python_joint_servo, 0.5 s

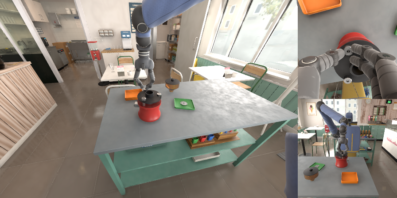R joints 144 16 -133 105 -53 43 -84, 723 -59 1040, 0 0 -100, -22 -97 0, 12, tips 0 -18 176, 15 17 178, -15 17 178. Torso joints 502. Camera 143 -15 1336, 82 -10 -57, -12 -99 0
arm.servo_j([2.511, 0.283, -2.321, 1.837, -0.932, 0.747, -1.462])
arm.gripper.move(0.012)
arm.move_thumb(0.000, -0.018, 0.176)
arm.move_index(0.015, 0.017, 0.178)
arm.move_middle(-0.015, 0.017, 0.178)
torso.move(0.502)

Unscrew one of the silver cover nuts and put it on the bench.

arm.servo_j([2.425, 0.341, -2.190, 1.817, -1.102, 0.694, -0.525])
arm.gripper.move(0.014)
arm.move_index(0.015, 0.018, 0.178)
